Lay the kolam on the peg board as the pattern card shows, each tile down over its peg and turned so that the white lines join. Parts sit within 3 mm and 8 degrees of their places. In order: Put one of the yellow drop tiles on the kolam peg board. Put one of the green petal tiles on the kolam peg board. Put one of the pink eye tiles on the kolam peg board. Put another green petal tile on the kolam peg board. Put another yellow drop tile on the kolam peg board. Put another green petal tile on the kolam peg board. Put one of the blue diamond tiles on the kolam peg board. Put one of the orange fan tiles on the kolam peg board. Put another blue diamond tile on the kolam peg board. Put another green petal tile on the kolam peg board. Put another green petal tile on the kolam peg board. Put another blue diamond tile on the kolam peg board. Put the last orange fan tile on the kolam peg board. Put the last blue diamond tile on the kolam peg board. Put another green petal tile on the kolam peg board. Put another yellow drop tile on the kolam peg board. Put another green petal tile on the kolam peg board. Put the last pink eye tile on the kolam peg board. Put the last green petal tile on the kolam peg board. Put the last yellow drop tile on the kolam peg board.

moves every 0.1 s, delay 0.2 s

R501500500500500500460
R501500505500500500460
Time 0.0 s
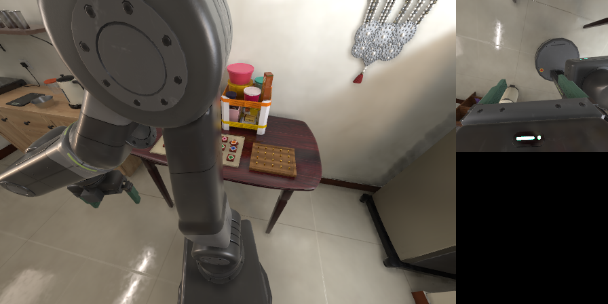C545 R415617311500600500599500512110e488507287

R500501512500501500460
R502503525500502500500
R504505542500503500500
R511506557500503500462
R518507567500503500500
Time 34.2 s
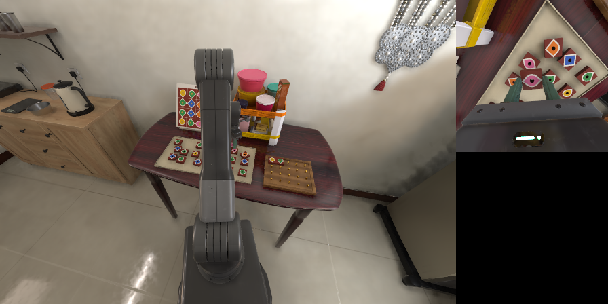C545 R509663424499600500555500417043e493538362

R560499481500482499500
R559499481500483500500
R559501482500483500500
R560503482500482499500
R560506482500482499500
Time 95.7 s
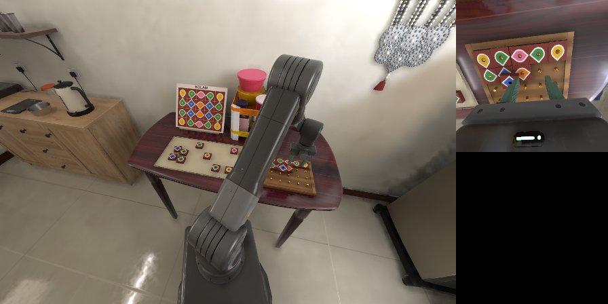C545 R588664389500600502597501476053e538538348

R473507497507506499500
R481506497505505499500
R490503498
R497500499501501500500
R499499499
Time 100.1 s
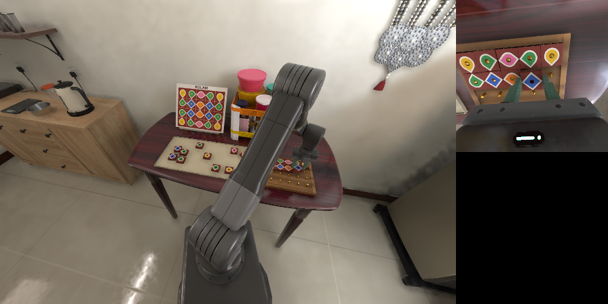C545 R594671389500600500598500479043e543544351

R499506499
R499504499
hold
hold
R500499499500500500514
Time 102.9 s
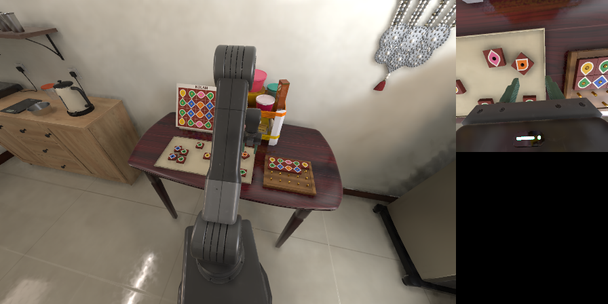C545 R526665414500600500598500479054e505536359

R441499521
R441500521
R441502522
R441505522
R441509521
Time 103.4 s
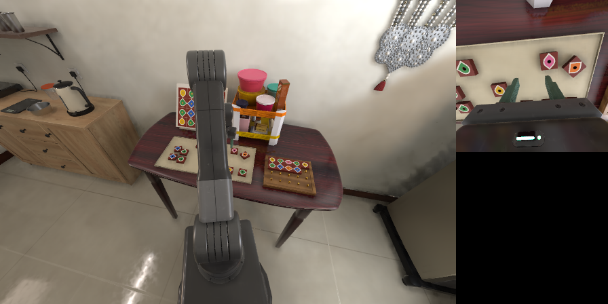C545 R494666427500600500598499479054e486539363

R442512521
R445514520
R451514518
R465510513
R480506507
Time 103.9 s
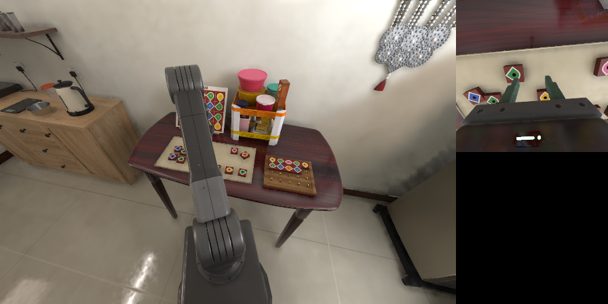C545 R463672438501600500598499479054e469550369

R492503502
R498500500
hold
hold
hold
hold
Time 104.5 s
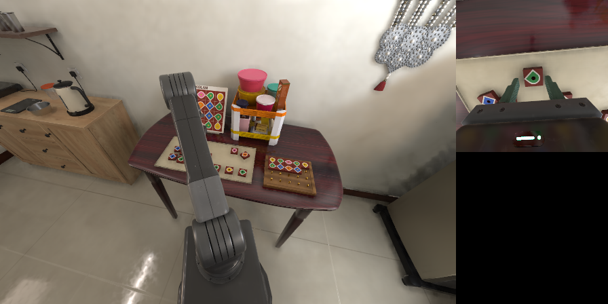C545 R454675441500600500598500479054e463556371

R502500499
hold
R502499499
hold
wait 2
R501503499
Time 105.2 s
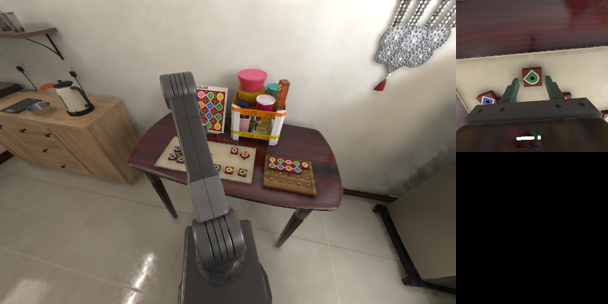C545 R455675441500600500598500479054e463556371

R501507499
R501508499
R501506499
R501503499
hold
hold
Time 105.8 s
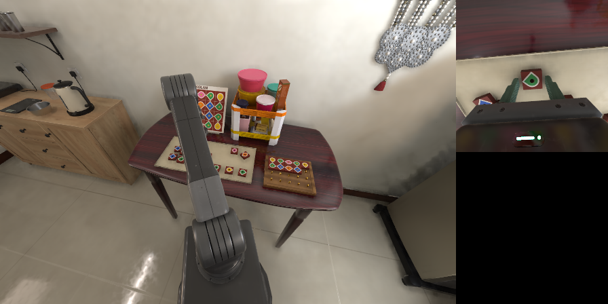C545 R455678441500600500598500479054e463557372

R500499499500500500479
hold
hold
hold
hold
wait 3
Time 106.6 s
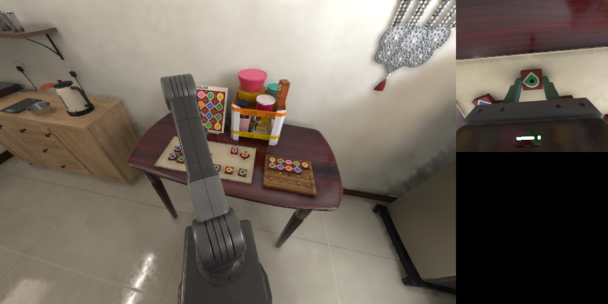C545 R455678441500600500598500479043e463558372

R501485499
R502471499
R508468497
R516474493
R532481488
R546488482
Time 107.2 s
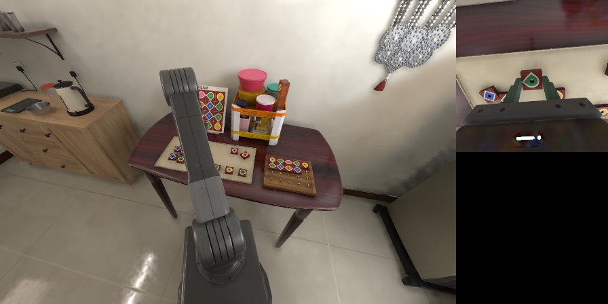C545 R458668440500600500598500479043e465552369

R556494479
R560497478
R561499477
R561499477
R561500477
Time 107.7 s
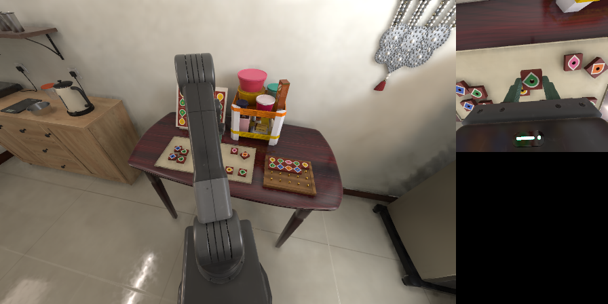C545 R485663431500600500598500479043e478541364

R561499477
R560499477
R560499477
R560500477
R561500477
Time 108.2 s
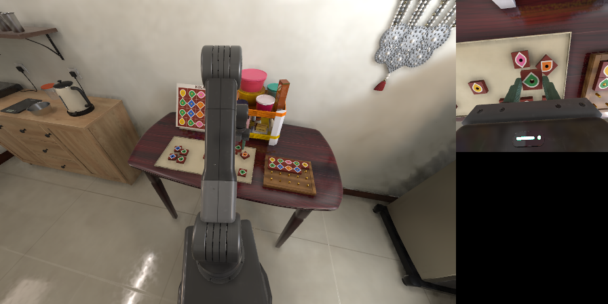C545 R518663418499600500598501479043e496536360

R561499477
R560499477
R560499477
R560499477
R560501477
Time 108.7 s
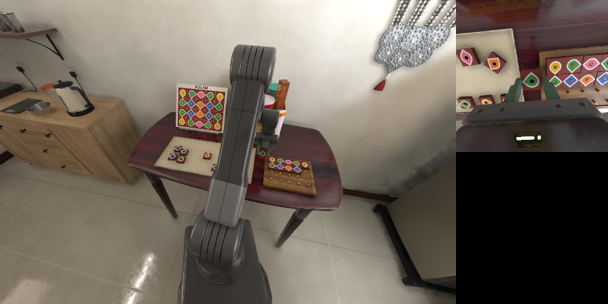C545 R551663406499600500598501479043e515535356

R559503477
R560505477
R559508477
R556509479
R550508481
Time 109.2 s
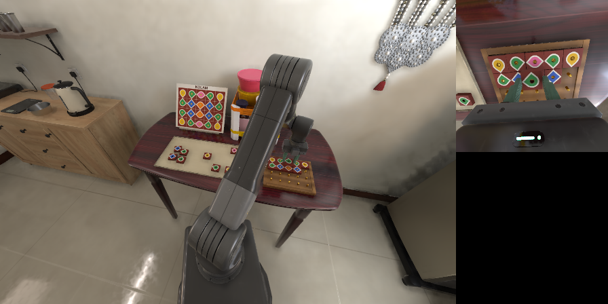C545 R585666394499600500598501479043e535539352

R536506485
R521504491
R508501496
hold
R499499499
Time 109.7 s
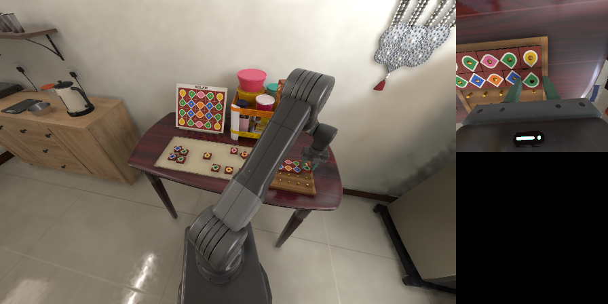C545 R605670387500600500598500479043e549547349

hold
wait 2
R498499499
hold
R498498500
hold
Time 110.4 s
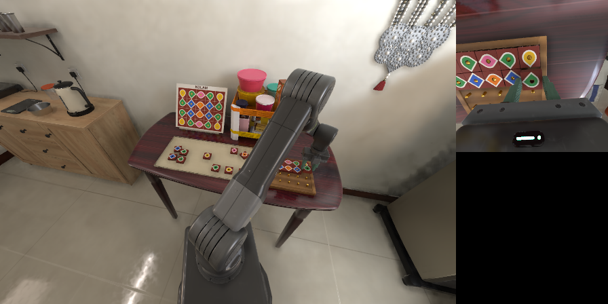C545 R605670386500600500598500479043e549547349

R499499499
hold
R499500499
R499502499
R500504499
R500504499
R499504499
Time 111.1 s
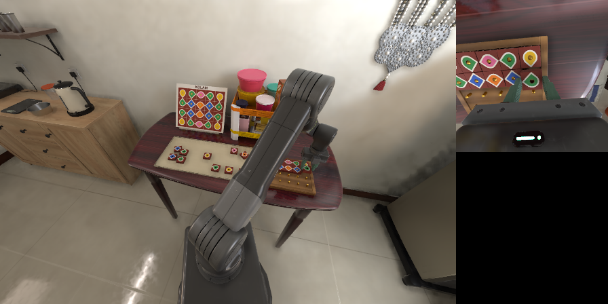C545 R605670386500600500598500479043e549547349

R499505499
R499505499
R499505500
hold
R499500499
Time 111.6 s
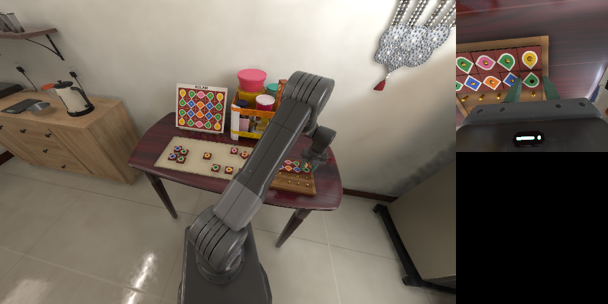C545 R605673386500600500598500479043e550549350

hold
hold
R499499499501500500515
R499499499501500500511
hold
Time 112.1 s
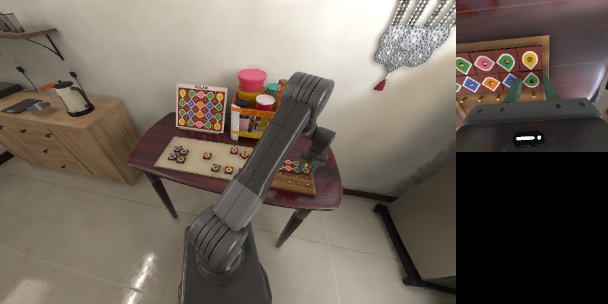C545 R605674386500600500598500479043e550549350

hold
hold
hold
hold
hold
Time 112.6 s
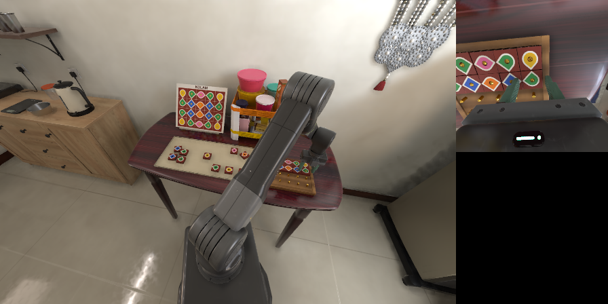C545 R605674386500600500598500479054e550549350

R498490500
R494482500
R479481499
R463485499499501500500
R448489500
R438493500500501500500
R433496499500502500500
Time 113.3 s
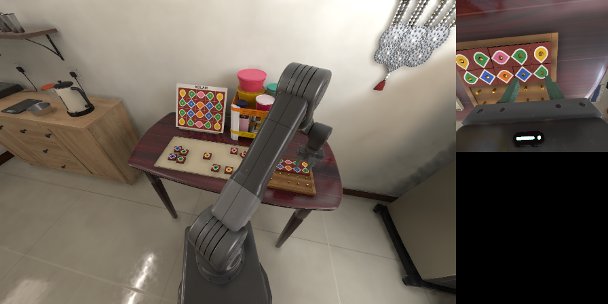C545 R596667387500600500598500478054e543542348

R432499499500502500500
R432502500
R432505500500501501500
R432509500500502501500
R432512500
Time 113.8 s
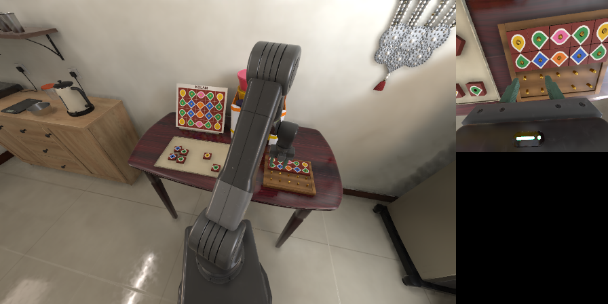C545 R561666387501600500597499476054e523531348

R436513500501501500500
R442513500501502500500
R458511500
R475508500
R489504499
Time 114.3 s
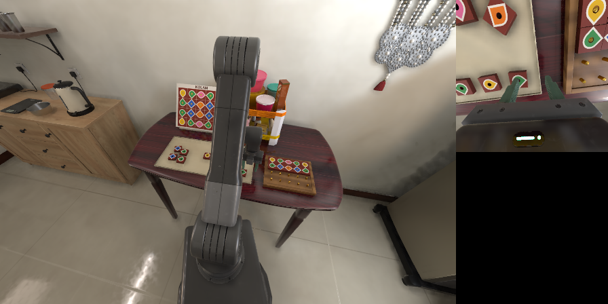C545 R526672387501600500596499473054e503530353

R497501499500500501500
R500499499
hold
hold
hold
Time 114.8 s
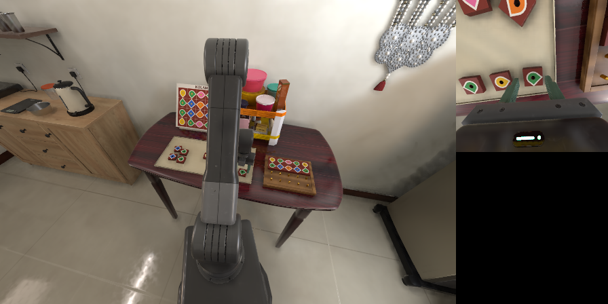C545 R519675387500600500596500472054e499531355

hold
R501500500
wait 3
R500503498
R501507498
R501508499
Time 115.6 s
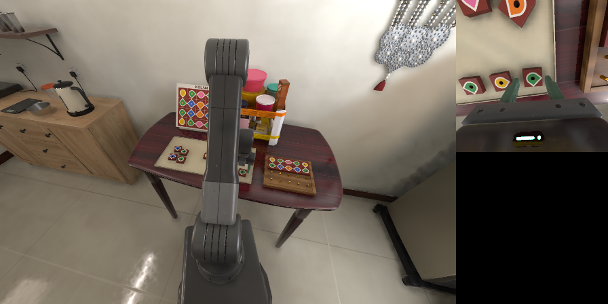C545 R519675388500600500596500472054e500531355

R501506499
R500503499
hold
hold
R500499499500500500479
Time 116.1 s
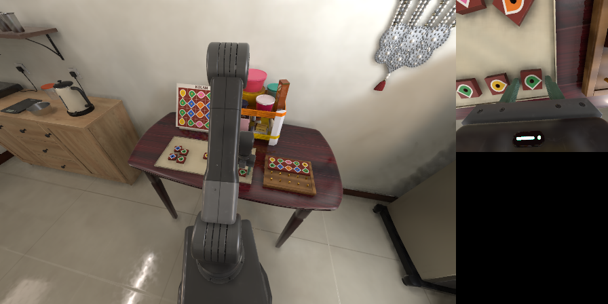C545 R520678387500600500596500472054e500534358

hold
hold
hold
hold
hold
hold
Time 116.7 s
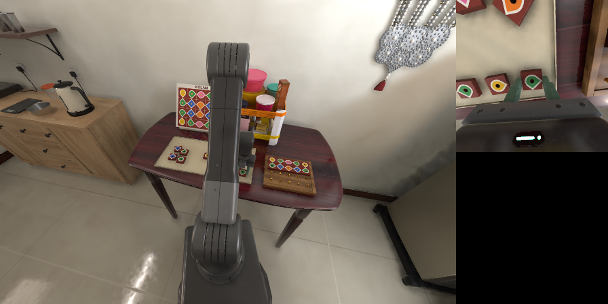C545 R520678387500600500596500472043e500534358

hold
R499485499
R501471499
R506469498
R514475498
R528483498500498500500
R541490497
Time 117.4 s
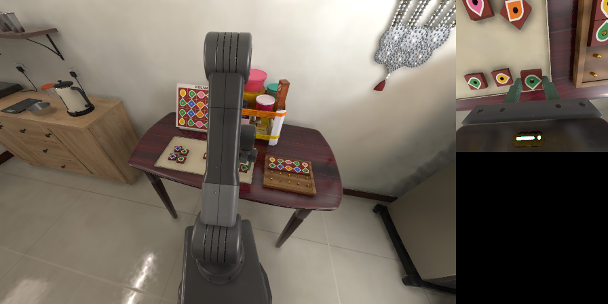C545 R522668387500600500596500472043e501528350

R550499496500498500500
R553506496500497499500
R551510496500497499500
R545510497500498499500
R533508497
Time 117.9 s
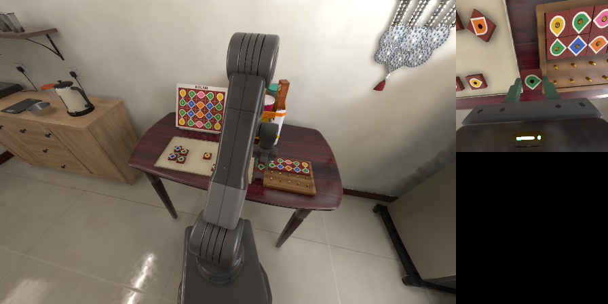C545 R546666386500600500597500477043e513528347

R519505498500499499500
R508502499
hold
R499499499500500500500
hold
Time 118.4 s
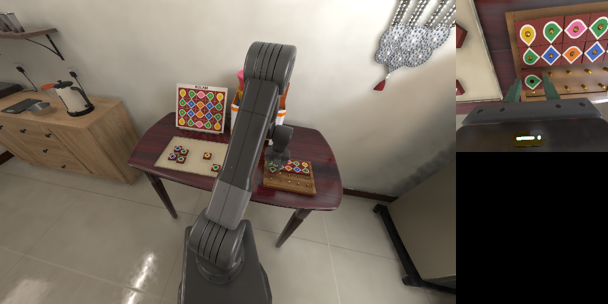C545 R559669385500600500598500479043e523533350

R499500499
R499501499
R499503499
R499504499
R499505499
R499505499
R499505499
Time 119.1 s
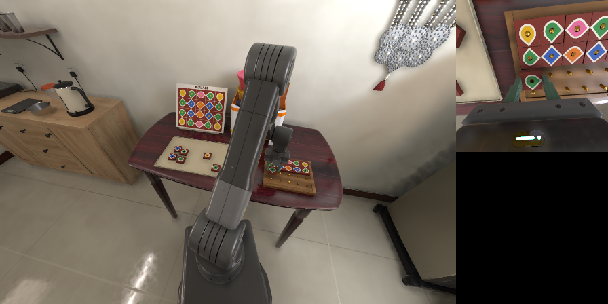C545 R559671385500600500598500479043e524533351

R499504499
R499504499
R499505499
hold
R500501499
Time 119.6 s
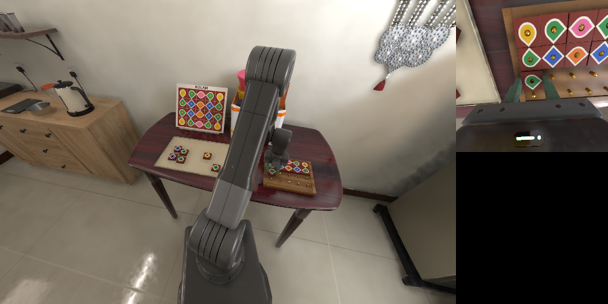C545 R559674385500600500598500479043e525535352

hold
hold
R499499499500500500514
R499499499500500500511
hold
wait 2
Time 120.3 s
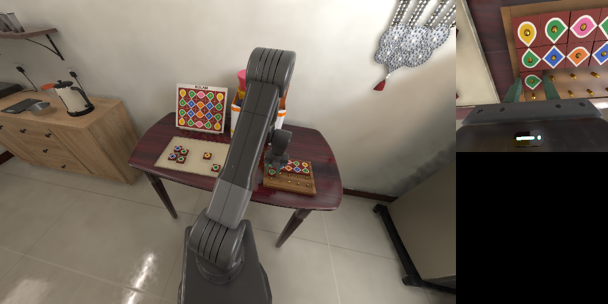C545 R559675385500600500598500479043e525536353

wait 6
R498499499
hold
R499499499
hold
hold
R498493499
R496484500500501500500
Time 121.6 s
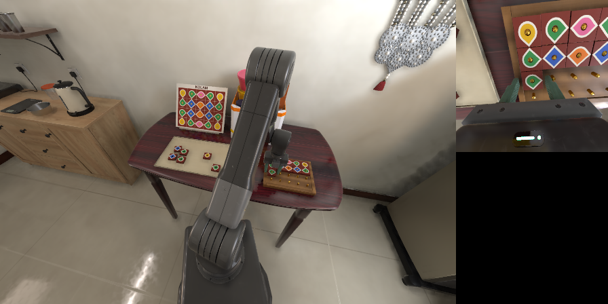C545 R559675385500600500598500479054e525536353

R485480503500504500500
R470481506500509500500
R453486509500513500500
R441491512500516500500
R436495514500518500500
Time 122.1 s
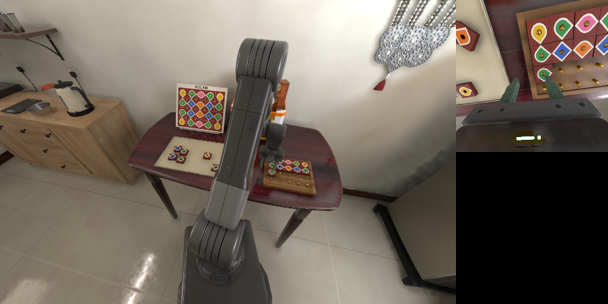C545 R549667387500600500595500469054e519531349

R434498513500519500500
R433499514501520500500
R433499514501520501500
R433499514500519501500
R433500514500519501500
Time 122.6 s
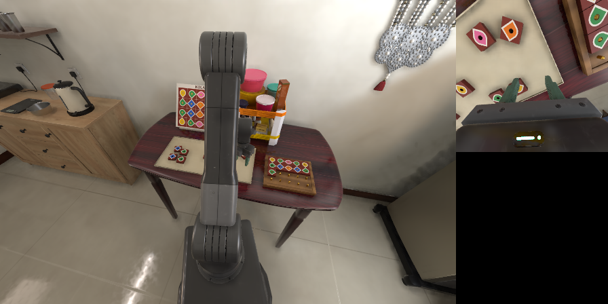C545 R514665395501600500579499438054e498528350

R433500514501519501500
R434500514501519501500
R434500514500519501500
R433500514500519501500
R433501515500519500500
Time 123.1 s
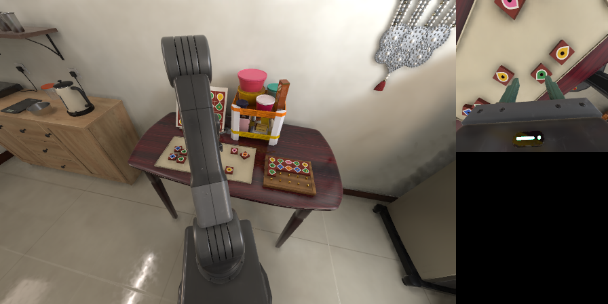C545 R478665403501600500551500414054e477529351

R434504515500519500500
R434509515500519501500
R434512514501520501500
R437514513501519501500
R442514513500517501500
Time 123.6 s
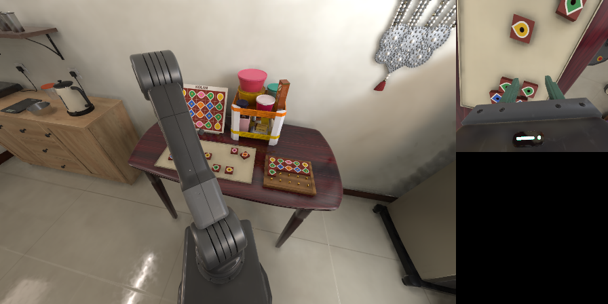C545 R442668411501600499517499401054e458537353

R456511510500513501500
R472508506501508501500
R487504503501504501500
R496501501
hold
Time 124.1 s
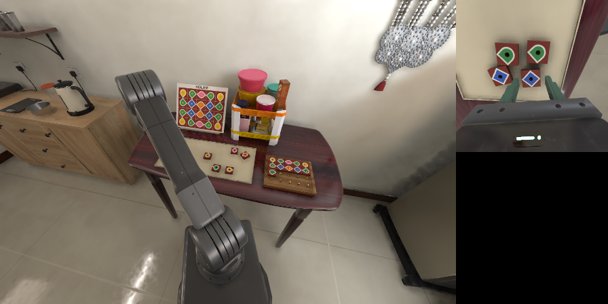C545 R417675416501600500493500400054e443550355

hold
hold
hold
R502499499
R503499500
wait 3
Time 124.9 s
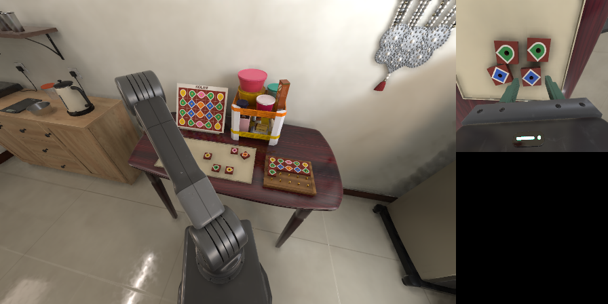C545 R417675416500600500492500400054e442550356

R501503499
R501507499
R501508499
R501506500
hold
hold
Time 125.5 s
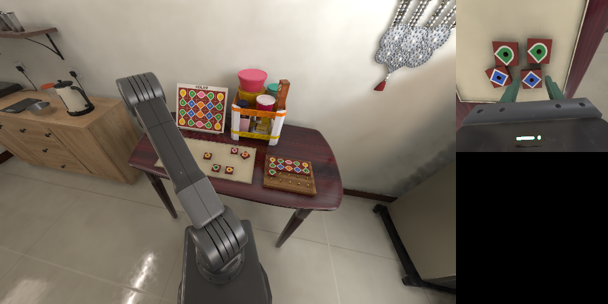C545 R417677416500600500492500400054e441552357

R501499499500500500479
hold
hold
hold
hold
hold
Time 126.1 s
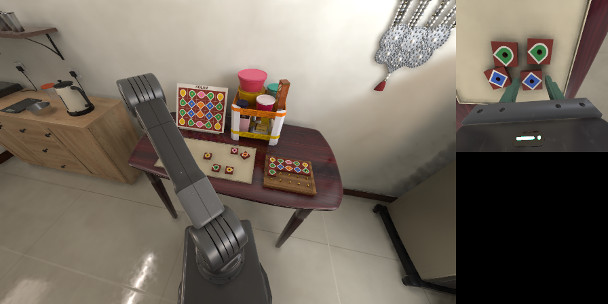C545 R417678416500600500492500400053e441552357

hold
hold
R501484499
R502471499
R508468498500498500500
R518474496500496500500
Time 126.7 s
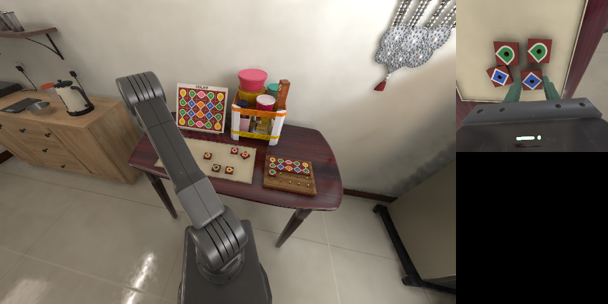C545 R417674416500600500492500400043e442551356

R533481492500492500500
R548488489500488500500
R557494487500485500500
R561497486499483500500
R562499485499483499500
